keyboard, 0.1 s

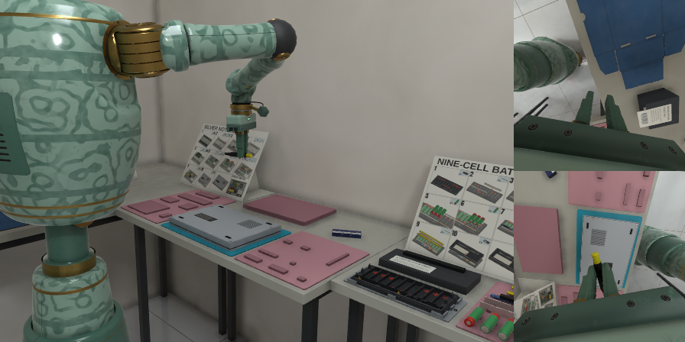R -43 248 1323, 2 100 0, -43 1 -90, 12. L -698 308 1418, 0 100 0, -25 0 97, 22. Base. Camera 506, 0 22 97, 100 -1 0

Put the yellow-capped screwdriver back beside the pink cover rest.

R> x12 B 13 -4 0.0
